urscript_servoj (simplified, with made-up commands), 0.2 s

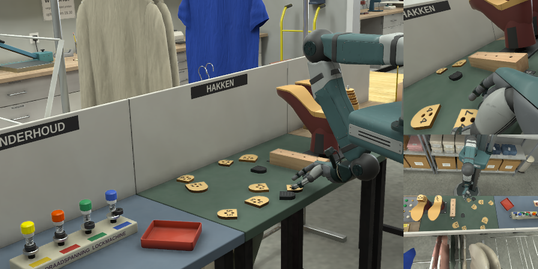R joints -17 81 132 -99 71, 426 153 827, 46 74 -50, 85 -53 0, 35, tips 15 12 124, 15 81 126, 6 43 74. Torso joints 738. Base. Camera -924 1005 1440, 89 -36 -28, -39 -92 -4
servoj([-0.3016, 1.4182, 2.2974, -1.7358, 1.2355])
rq_move(161)
set_thumb([0.015, 0.012, 0.124])
set_index([0.015, 0.081, 0.126])
set_middle([0.006, 0.043, 0.074])
set_torso([0.738])
set_base([0.000, 0.000, 0.0000])

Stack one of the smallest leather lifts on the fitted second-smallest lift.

servoj([-0.3090, 1.4318, 2.2820, -1.7333, 1.2378])
set_base([0.000, 0.000, -0.0001])
